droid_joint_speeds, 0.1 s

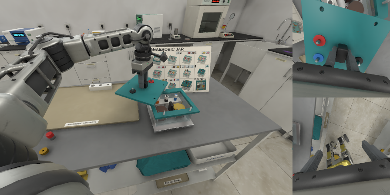R joints 140 57 -101 108 -53 110 -107, 331 -249 359, 0 0 -100, -29 -96 0, 110. L joints 98 49 -90 85 -86 97 -49, 500 283 176, 0 1 -100, -100 -8 0, 26. Torso joints 417. Base. Camera 115 44 452, 68 39 -62, 50 -86 0

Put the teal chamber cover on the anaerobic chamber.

[0.00, 0.00, 0.00, 0.01, 0.00, -0.01, 0.01, 0.00, -0.02, -0.27, 0.03, 0.03, -0.04, -0.05, -0.67, 0.86, 0.003, 0.000, 0.000, 0.00]
